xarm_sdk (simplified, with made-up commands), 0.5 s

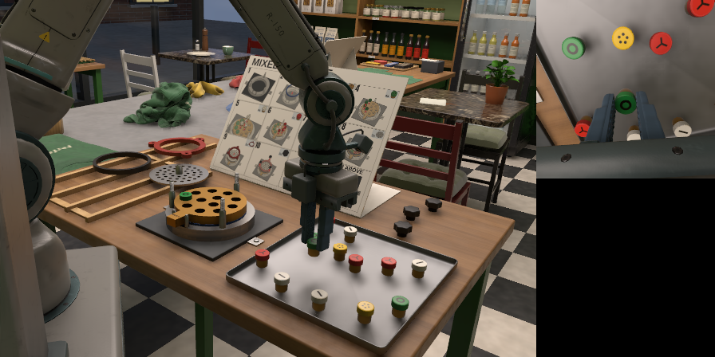R 127 -429 62, 0 0 -100, -90 -43 0, 22. Base. Camera -528 -142 437, 89 -28 -36, -29 -96 3
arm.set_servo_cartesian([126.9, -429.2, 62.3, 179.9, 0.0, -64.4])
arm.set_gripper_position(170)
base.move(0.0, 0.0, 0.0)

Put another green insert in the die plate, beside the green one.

arm.set_servo_cartesian([236.5, -366.5, 118.1, 180.0, 2.7, -64.3])
arm.set_gripper_position(1)
base.move(-0.1, 0.0, 0.0)
